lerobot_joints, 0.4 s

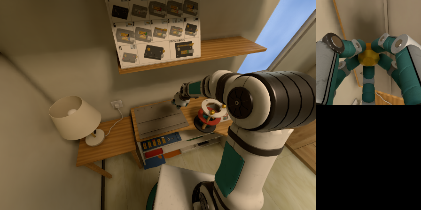R joints -17 17 117 2 20 -129, 603 169 187, 41 14 -90, -76 60 -26, 23, tips 0 -19 146, 19 -6 146, 12 16 146, -11 16 146, -18 -6 146. Torso joints 674. Camera 19 203 817, 64 13 -75, 20 -98 0
{"j1.pos": -16.9, "j2.pos": 16.9, "j3.pos": 117.1, "j4.pos": 1.8, "j5.pos": 20.2, "j6.pos": -129.2, "grip.pos": 14, "thumb_x.pos": 0.0, "thumb_y.pos": -19.1, "thumb_z.pos": 145.7, "index_x.pos": 18.8, "index_y.pos": -6.1, "index_z.pos": 145.9, "middle_x.pos": 11.8, "middle_y.pos": 15.8, "middle_z.pos": 146.0, "ring_x.pos": -10.8, "ring_y.pos": 15.8, "ring_z.pos": 145.8, "little_x.pos": -17.9, "little_y.pos": -5.8, "little_z.pos": 145.6, "t1.pos": 673.5}

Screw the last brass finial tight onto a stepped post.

{"j1.pos": -6.1, "j2.pos": 13.4, "j3.pos": 113.0, "j4.pos": 1.3, "j5.pos": 30.7, "j6.pos": -149.3, "grip.pos": 5, "thumb_x.pos": 0.0, "thumb_y.pos": 9.4, "thumb_z.pos": 125.1, "index_x.pos": -19.1, "index_y.pos": 5.8, "index_z.pos": 114.0, "middle_x.pos": -11.3, "middle_y.pos": -16.1, "middle_z.pos": 114.2, "ring_x.pos": 11.8, "ring_y.pos": -15.3, "ring_z.pos": 114.0, "little_x.pos": 18.7, "little_y.pos": 6.0, "little_z.pos": 114.8, "t1.pos": 673.6}
